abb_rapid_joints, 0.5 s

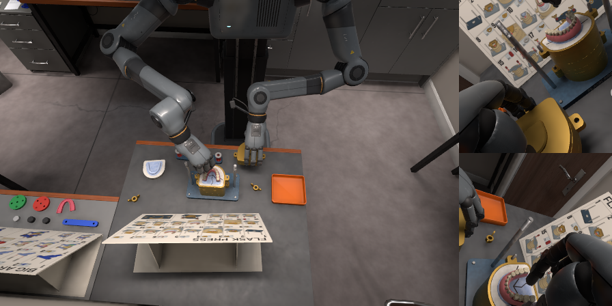R joints 20 57 -35 118 58 -57 1, 531 -162 161, -1 1 -100, 67 74 0, 10, tips 16 28 124, 25 65 125, 6 44 75, -13 40 67. L joints 28 35 -76 116 -3 -81 84, 432 2 77, 0 1 -100, -100 6 0, 83, tips 16 4 124, 28 -95 125, 6 -96 125, -17 -97 121. Torso joints 805. Base. Camera 931 -74 926, -50 0 -86, 0 100 0
T_ROB_R: MoveAbsJ [20.5,57.2,-35.3,118.0,58.3,-56.5,0.6], vmax, fine, tool0;
T_ROB_R: g_MoveTo 9.9;
T_ROB_R: Set_thumb [16.3,28.0,124.0];
T_ROB_R: Set_index [25.2,65.3,125.0];
T_ROB_R: Set_middle [5.6,43.6,74.7];
T_ROB_R: Set_ring [-13.1,40.2,67.1];
T_ROB_L: MoveAbsJ [28.0,34.8,-76.1,115.6,-2.5,-81.3,83.6], vmax, fine, tool0;
T_ROB_L: g_MoveTo 83.0;
T_ROB_L: Set_thumb [15.9,4.5,124.2];
T_ROB_L: Set_index [27.9,-94.6,124.7];
T_ROB_L: Set_middle [5.6,-95.6,124.7];
T_ROB_L: Set_ring [-17.0,-96.6,121.4];
Set_torso [804.5];
Set_base [0.0,0.0,0.0];

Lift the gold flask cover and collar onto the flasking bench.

T_ROB_R: MoveAbsJ [24.8,54.5,-37.4,111.1,62.5,-56.1,-6.7], vmax, fine, tool0;
T_ROB_R: g_MoveTo 10.0;
T_ROB_R: Set_thumb [16.3,27.9,124.0];
T_ROB_R: Set_index [24.8,65.5,125.0];
T_ROB_R: Set_middle [5.6,43.4,75.3];
T_ROB_R: Set_ring [-13.1,40.2,67.2];
T_ROB_L: MoveAbsJ [26.4,33.5,-78.5,108.7,-6.0,-75.4,86.2], vmax, fine, tool0;
T_ROB_L: g_MoveTo 68.0;
T_ROB_L: Set_thumb [17.7,-22.9,126.4];
T_ROB_L: Set_index [26.9,-77.3,125.6];
T_ROB_L: Set_middle [5.6,-86.3,124.3];
T_ROB_L: Set_ring [-17.2,-91.8,121.9];
